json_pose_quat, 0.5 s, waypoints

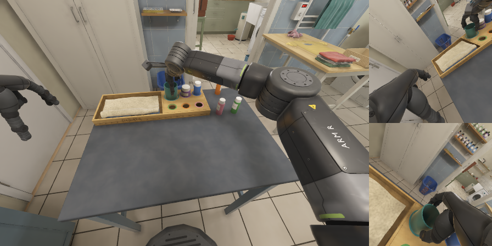R 725 -43 89, 12 0 -99, 99 7 12, 65, tips 15 6 124, 25 86 125, 7 86 125, -10 43 56, -22 42 51. L 457 300 202, 0 0 -100, -100 0 0, 96, tips 15 12 123, 23 -105 124, 6 -106 126, -10 -40 66, -21 -39 60. Base. Head -9 37. Camera 170 -12 448, 66 -12 -74, -15 -99 3
{"right": {"position": [0.725, -0.043, 0.089], "rotation": [0.042, 0.682, 0.729, 0.041], "gripper": 0.065, "thumb": [0.015, 0.006, 0.124], "index": [0.025, 0.086, 0.125], "middle": [0.007, 0.086, 0.125], "ring": [-0.010, 0.043, 0.056], "little": [-0.022, 0.042, 0.051]}, "left": {"position": [0.457, 0.300, 0.202], "rotation": [0.002, -0.708, 0.706, -0.001], "gripper": 0.096, "thumb": [0.015, 0.012, 0.123], "index": [0.023, -0.105, 0.124], "middle": [0.006, -0.106, 0.126], "ring": [-0.010, -0.040, 0.066], "little": [-0.021, -0.039, 0.060]}, "base": [0.000, 0.000, 0.000], "head": [-0.156, 0.654]}

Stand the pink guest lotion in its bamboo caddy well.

{"right": {"position": [0.725, -0.043, 0.096], "gripper": 0.077, "thumb": [0.015, 0.000, 0.124], "index": [0.024, 0.092, 0.125], "middle": [0.007, 0.093, 0.125], "ring": [-0.010, 0.041, 0.064], "little": [-0.021, 0.039, 0.057]}, "left": {"index": [0.023, -0.106, 0.125], "middle": [0.006, -0.107, 0.126]}}
